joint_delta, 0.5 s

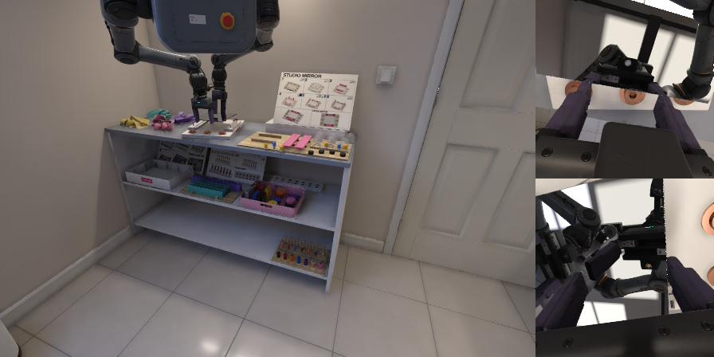R joints 74 26 -99 73 -71 2 -92, 500 -149 923, -15 12 -98, 73 -65 -20, 94. L joints 65 10 -98 94 -73 -31 129, 373 -37 910, 11 -9 -99, -66 -75 0, 77. Torso joints 712. Base. Camera -1035 220 1239, 82 -37 -44, -41 -91 1

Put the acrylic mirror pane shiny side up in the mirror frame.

R501427456362512553354500 L474453505414519480547499 B500500500
